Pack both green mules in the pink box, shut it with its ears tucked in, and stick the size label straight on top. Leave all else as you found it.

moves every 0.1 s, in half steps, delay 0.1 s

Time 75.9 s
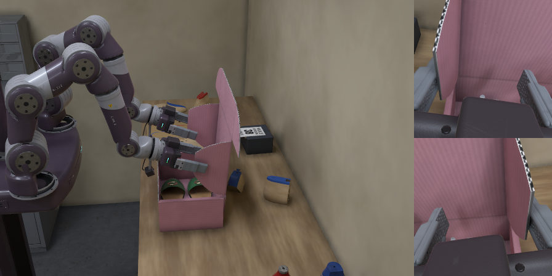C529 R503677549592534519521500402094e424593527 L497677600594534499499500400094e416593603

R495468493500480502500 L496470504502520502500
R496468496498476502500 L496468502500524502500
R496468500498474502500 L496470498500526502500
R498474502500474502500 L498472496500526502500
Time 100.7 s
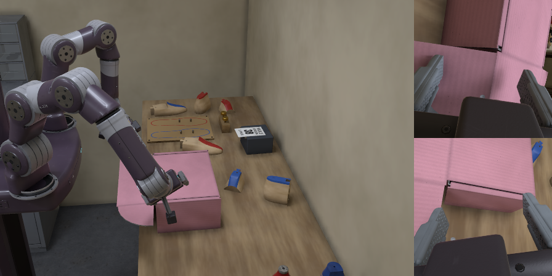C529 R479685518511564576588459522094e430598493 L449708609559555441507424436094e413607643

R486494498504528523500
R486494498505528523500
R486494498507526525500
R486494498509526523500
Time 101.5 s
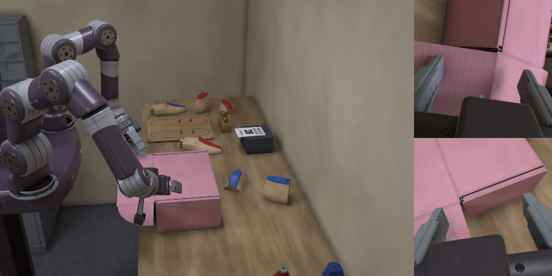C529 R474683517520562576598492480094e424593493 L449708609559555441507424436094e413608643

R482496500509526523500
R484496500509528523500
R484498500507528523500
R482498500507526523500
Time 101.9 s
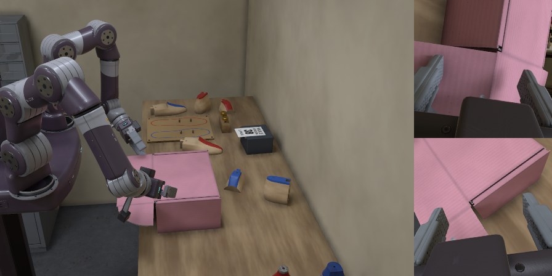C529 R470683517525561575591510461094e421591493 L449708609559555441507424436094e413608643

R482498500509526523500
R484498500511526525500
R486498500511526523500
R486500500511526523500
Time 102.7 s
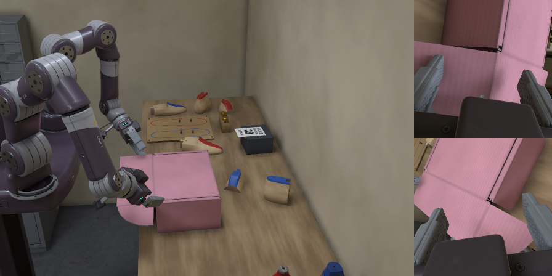C529 R465683518533558574563545437094e418590492 L449708609559555441507424436094e413608643

R488508503515526524500
R488508503516526522500
R490510503514526522500
R490512503513524524500
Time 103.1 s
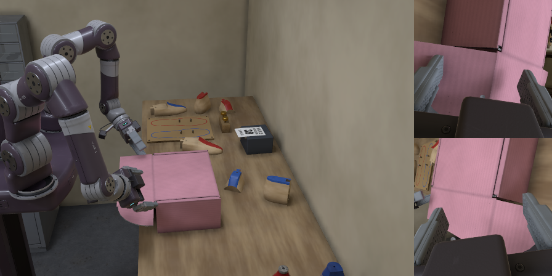C529 R463686519539556573538563432094e418590491 L449708609559555441507424436094e413608643

R490512503514524522500
R490510503514524520500
R490510503512522519500
R492508501510518517500
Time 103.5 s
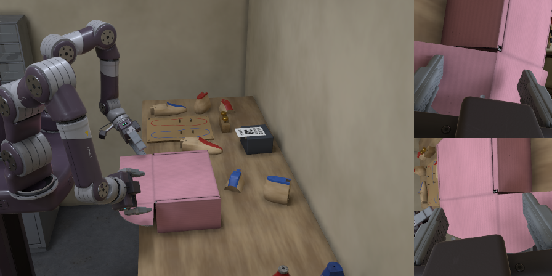C529 R461688519542555572516574434094e418591490 L449708609559555441507424436094e413608643

R494506499507512511500
R496504500503506506500
hold
R498498500
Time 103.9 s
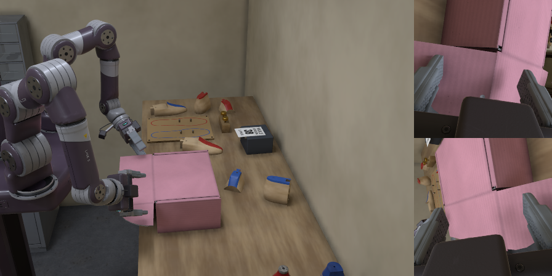C529 R460689520543555571508577436094e419592489 L449708609559555441507424436094e413608643

hold
hold
R498504500
R498510500
R500516502
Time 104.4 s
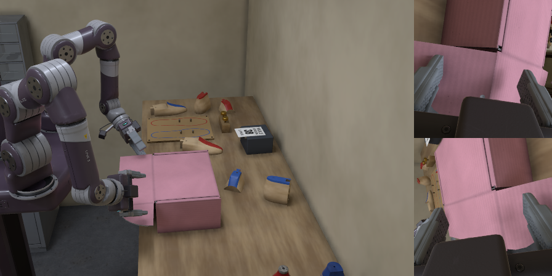C529 R460690520543555571508577436094e419592489 L449708609559555441507424436094e413608643

R500522502
R498526500
R498526498
R498526498
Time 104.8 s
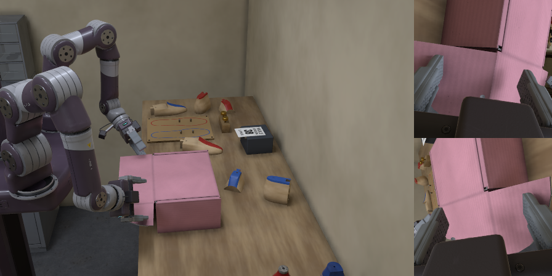C529 R460696520543555571508577436094e423597486 L449708609559555441507424436094e413608643

R498528500
R498528502
R499526506
R499526510
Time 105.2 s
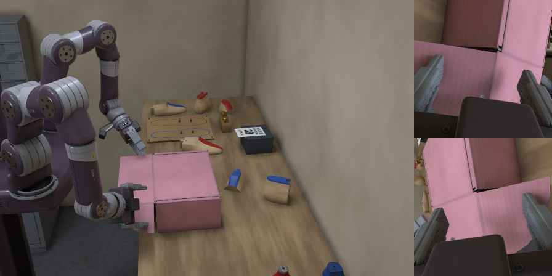C529 R460702520543555571508577436094e427602484 L449708609559555441507424436094e413608643

R496524514
R494524515
R494522517
R494518515
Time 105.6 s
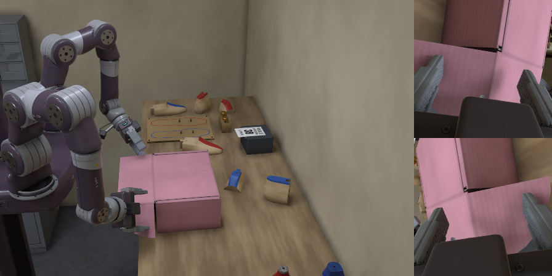C529 R460707523544555571508576436094e430607484 L449708609559555441507424436094e413608643

R496514516
R496510514
R497508512
R497504508
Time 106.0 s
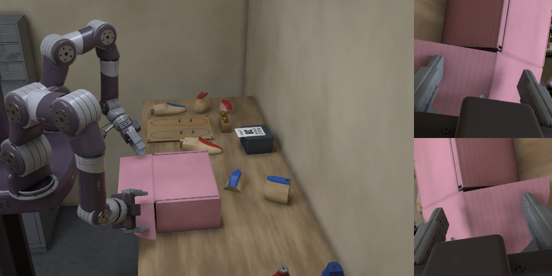C529 R460710526543555571508576436094e432609486 L449708609559555441507424436094e413608643

hold
hold
R498500504 L498500498
R497500506 L499502494
R497502510 L499504490500498500500
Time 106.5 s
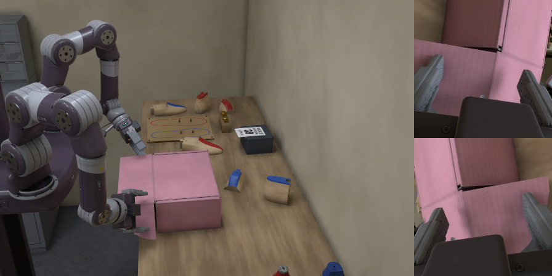C529 R459710527543555571508576436094e432610486 L449708609559555441507424436094e414608642

R497502512 L499506488
R496504514 L499506488500498500500
R496502514 L499506488
R496502514 L500506486
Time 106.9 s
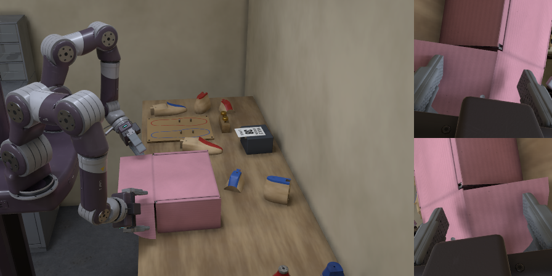C529 R459711529543555571508576436094e433611488 L449710607559556442508424435094e415609641

R496502516500498498500 L500504484
R496500516 L500504484
R496498516 L500502486
R496498516 L500500486
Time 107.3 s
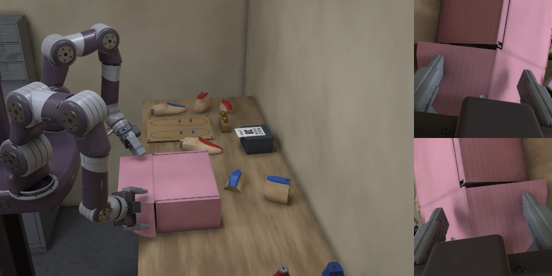C529 R459712532543555571509576436094e434611490 L450711603559556442508424435094e417610639

R496498514 L499500488
R495498511 L499500490
R495498508 L499500492
hold
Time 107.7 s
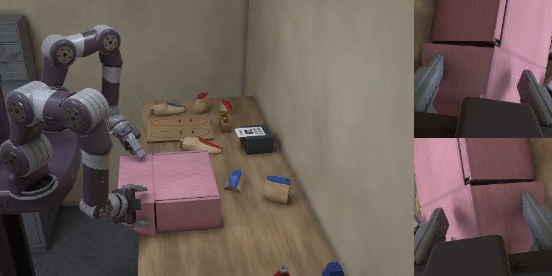C529 R458712535543555571509576436094e435611492 L450711601559556442508424435094e418611637

R498498502
hold
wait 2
R500498502
L498500498
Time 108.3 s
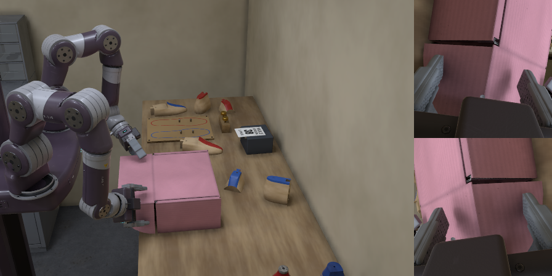C529 R458712535543555571509576436094e435611493 L450711601559556442508424436094e418611637

R500500504 L498500496
R497502506 L501502494
R497502506 L501502494
R497500506 L499500494
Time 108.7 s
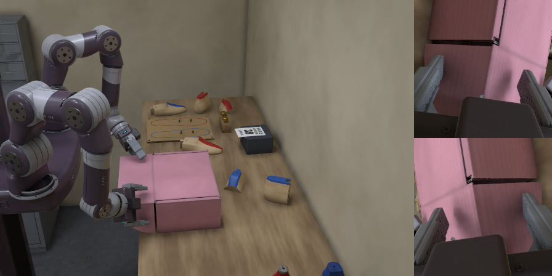C529 R458712536543555571509576436094e435611493 L450712600559556442508424435094e419611636

R497500506 L498500496
hold
L498500498
hold
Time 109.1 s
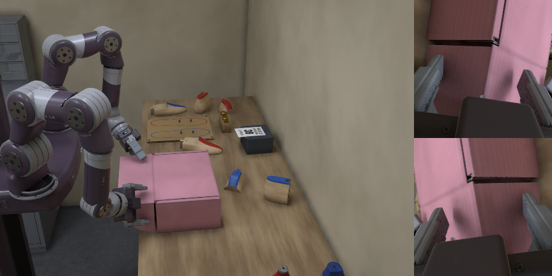C529 R458712537543555571509576436094e435612494 L450712599559556442508424436094e419611636

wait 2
R496500502
L498500500
R498502502 L498502498
R498504502 L498504498
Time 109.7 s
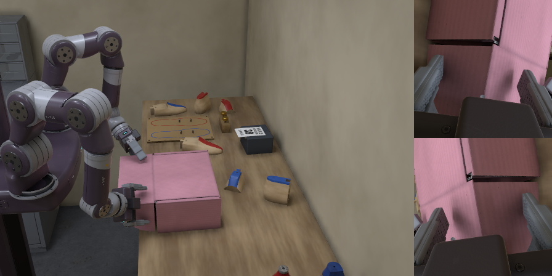C529 R458712537543555571509576436094e435612494 L450712599559556442508424436094e419612636

R498504502 L498504500
R498502500 L498504500
R498502502
hold
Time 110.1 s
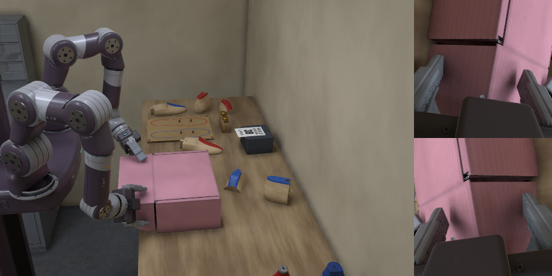C529 R458714537543555571509576436094e436613494 L450714599559556442508424436094e420613636

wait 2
L498500500
R498500500
R498502500 L498502500
R498502500 L500504498
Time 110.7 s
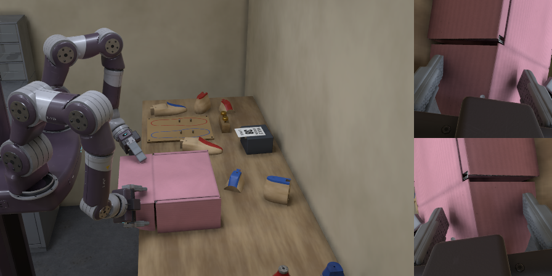C529 R458714537543555571509576436094e436614494 L450714599559556442508424436094e420613636

R498502500 L500504498
R498504500 L498506498
R500506500 L498506500
R500504500 L498506500
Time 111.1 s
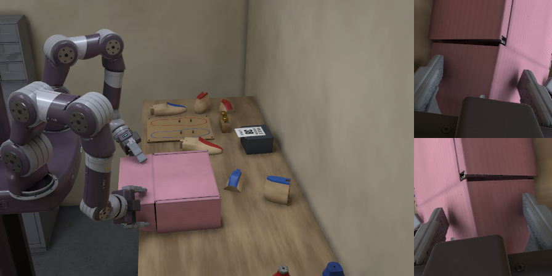C529 R458715537543555571509576436094e437615494 L450715599559555442508424436094e421615637

R498504500 L498506500
R498504500 L498506500
R500498500 L500498500500500500500
hold
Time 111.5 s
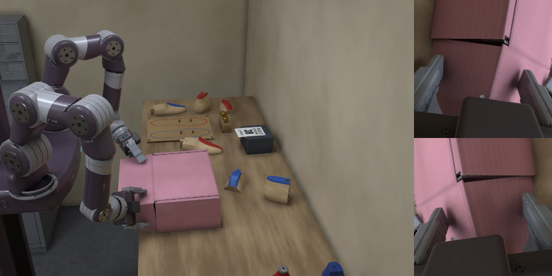C529 R458715537543554572509577436094e437615493 L450715599560555441508423436094e421615637

L500500500
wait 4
L498500500
L498500502
hold
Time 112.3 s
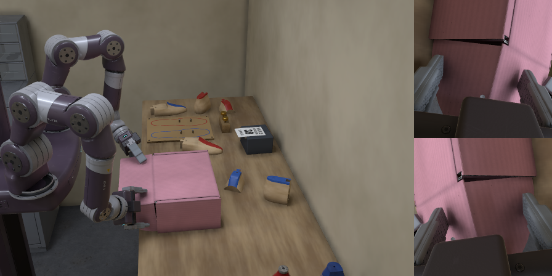C529 R458715537543555572509576436094e437615493 L450715599560555441508423436094e421615637

hold
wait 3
R500502500
L500502500
R500504500
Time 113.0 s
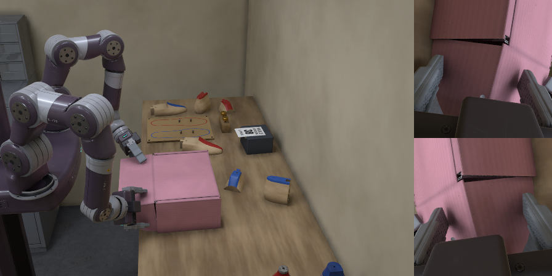C529 R458715537543555572509576436094e437615493 L450715599560555441508423436094e421615637

R500504502 L500502500
R500504502 L500502500
R500506502 L500504500
L500504500
